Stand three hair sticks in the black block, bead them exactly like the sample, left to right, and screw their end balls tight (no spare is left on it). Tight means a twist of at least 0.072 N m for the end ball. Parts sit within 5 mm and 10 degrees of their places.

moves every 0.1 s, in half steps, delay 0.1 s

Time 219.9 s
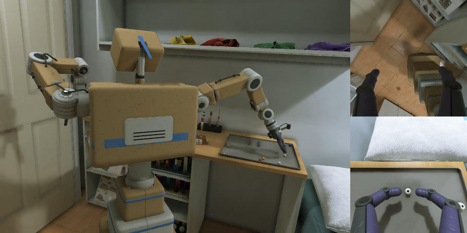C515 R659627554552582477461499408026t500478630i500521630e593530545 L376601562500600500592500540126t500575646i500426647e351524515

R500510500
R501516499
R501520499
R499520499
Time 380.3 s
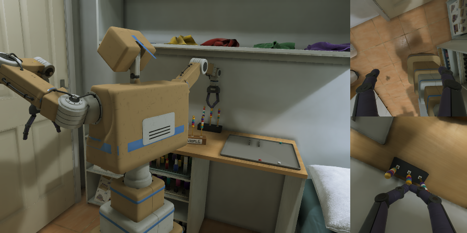C515 R570590663501600501400501493000t500494646i500507646e535519605 L351601512500600500562500579126t500575646i500426647e351524459

R500522497499546501500
R500524497499572501500
R502526496499590501500
R503528497499598501500
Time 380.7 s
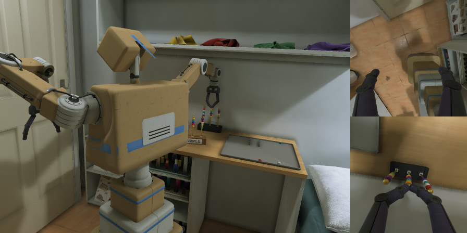C515 R570590663501600501408500538000t500494645i500507646e535520606 L351601511500600500562500579126t500575646i500426647e351524459

R503528497499600501500
R502528496497598503500e501516510
R501528499497598503500e501518510
R503528497497598503500e501524513
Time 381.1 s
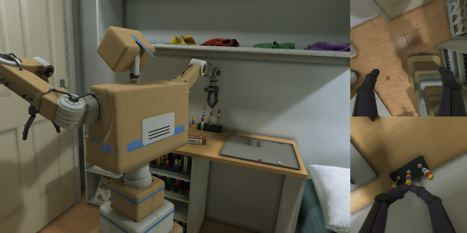C515 R570590663501600501455500589000t500494645i500507646e535522607 L351601511500600500562500579126t500575646i500426647e351524459

R503526497497600503500
R503526497499600501500
R503526497499600501500
R502526496497600503500
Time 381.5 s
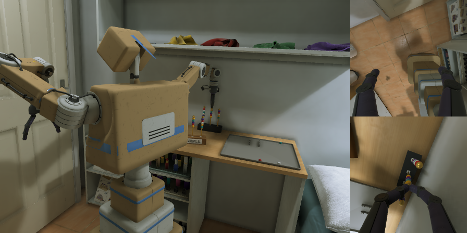C515 R570590663501600501524499597000t500494645i500507646e534526610 L351601511500600500562500579126t500575646i500426647e351524459

R502526496498596504500
R503526497499580501500
R503526497499564501500
R503526497497536503500t500508497i500488496
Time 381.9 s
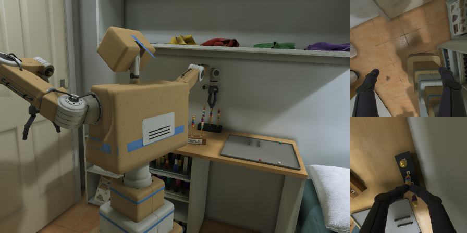C515 R570590663501600501572498569000t500494646i500507645e533530613 L351601511500600500562500579126t500575646i500426647e351524459

R504526496497516503500t500509497i500487496
Rt500510496i500486495
Rt500511495i500485494
Rt500512495i500483493
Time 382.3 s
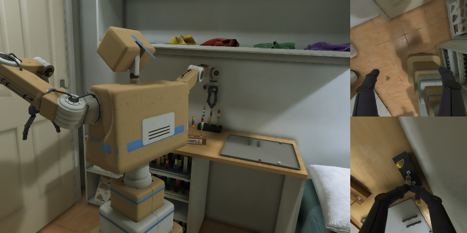C515 R570590663501600501577499564000t500494646i500507645e533531613 L351601511500600500562500579126t500575646i500426647e351524459

hold
Rt500513494i500481492
Rt500514494i500480491
Rt500515493i500478490
R503524497
R503514497t500510495i500484493
R503502497t500500498i500496498
R503496497t500492500i500507501
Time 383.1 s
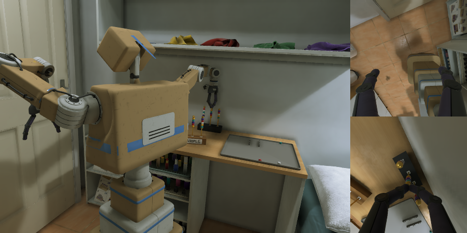C515 R570590663500600500577500564000t500494645i500507646e533531613 L351601512500600500562500579126t500575646i500426647e351524459

R502490496t500490501i500509501
R500488494t500490502i500510502
R500488494t500495501i500505501
R499488496t500499500i500501500
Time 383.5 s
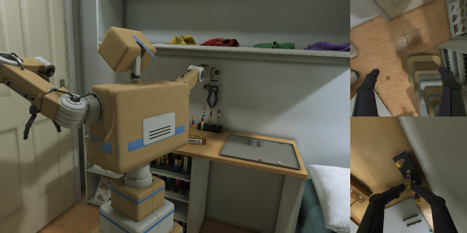C515 R570589663500600499577500564016t500483646i500515647e532531613 L351601512500600500562500579126t500575646i500426647e351524459

R499488496500498500500t500497500i500504500
R499486496500478500500
R497486497500454500500t500497500
R496488498500424500500
